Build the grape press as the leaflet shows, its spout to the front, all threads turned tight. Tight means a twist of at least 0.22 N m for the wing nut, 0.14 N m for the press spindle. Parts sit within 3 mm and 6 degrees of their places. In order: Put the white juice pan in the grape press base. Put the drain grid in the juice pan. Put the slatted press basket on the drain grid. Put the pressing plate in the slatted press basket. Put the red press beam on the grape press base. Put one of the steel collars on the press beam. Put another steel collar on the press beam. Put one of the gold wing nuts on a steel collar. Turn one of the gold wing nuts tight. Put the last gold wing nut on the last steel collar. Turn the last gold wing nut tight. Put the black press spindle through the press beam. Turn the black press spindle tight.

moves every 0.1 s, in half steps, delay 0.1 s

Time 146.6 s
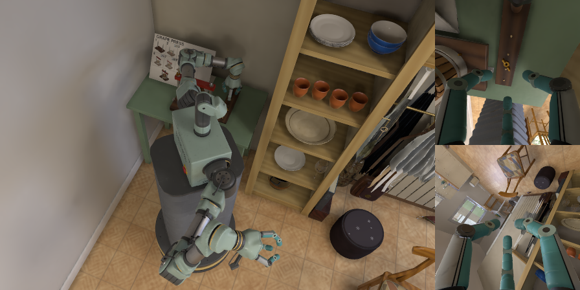C557 R562770329583556501491511599030t500477647i520511647m480511647e480799320 L542886598494600498594507533060t500538647i533481647m467481646e478815592

L498574499
L498548499
L498530499
L498516499
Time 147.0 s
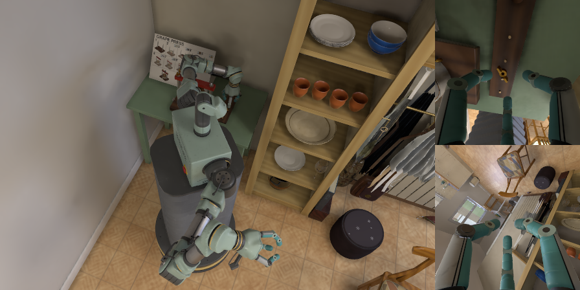C557 R562770329583556501491511599030t500477647i520511647m480511647e480799320 L543904598494600498594506535060t500538647i533481647m467481646e481822590

L498508499
hold
hold
hold
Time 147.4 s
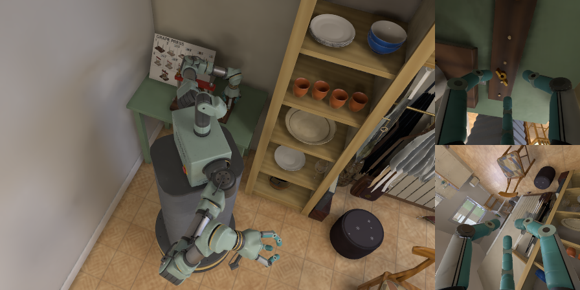C557 R562770329583556501491511599030t500477647i520511647m480511647e480799320 L543907598494600498594506535060t500538647i533481647m467481646e481823590

hold
hold
hold
L496496498
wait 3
L498500499
L496514498500498500500
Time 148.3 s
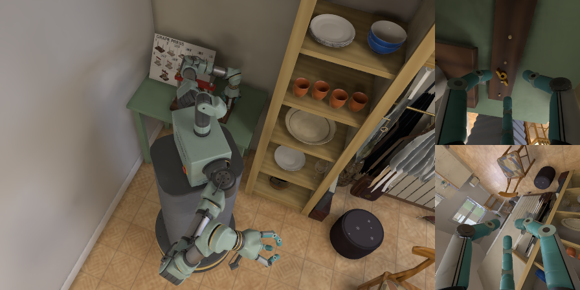C557 R562770329583556501491511599030t500477647i520511647m480511647e480799320 L543907598495600498594506535060t500538647i533481647m467481646e481823590

L496532498
L496546498
L496554498
L496548498
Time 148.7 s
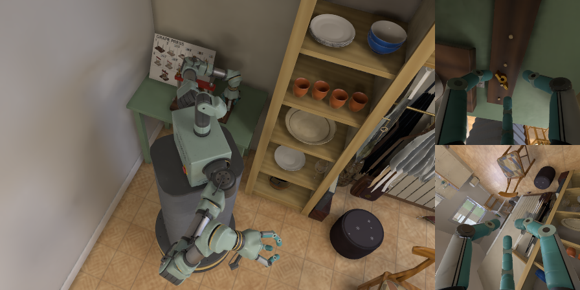C557 R562770329583556501491511599030t500477647i520511647m480511647e480799320 L542912598494600498593506535060t500538647i533481647m467481646e481825590

L496536498
L498520499
hold
hold
